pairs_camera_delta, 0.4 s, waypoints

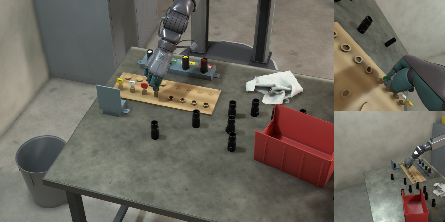R -35 -87 1843, -22 68 70, -32 63 -71, 0, tips 16 44 122, 16 60 122, 6 37 85, -9 30 73, -16 30 63. Base. Camera 1192, -3 -75 -66

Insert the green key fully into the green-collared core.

position x=-1 y=-32 z=-27 rotation rx=-0.3 ry=-0.1 rz=+0.1 thumb thumb_x=+1 thumb_y=+17 thumb_z=-8 index index_x=+3 index_y=-13 index_z=-4 middle middle_x=+1 middle_y=-2 middle_z=-3 ring ring_x=+0 ring_y=-2 ring_z=-6 little little_x=+1 little_y=+0 little_z=-4 | base forward=+1 left=+0 turn_left=+0.0
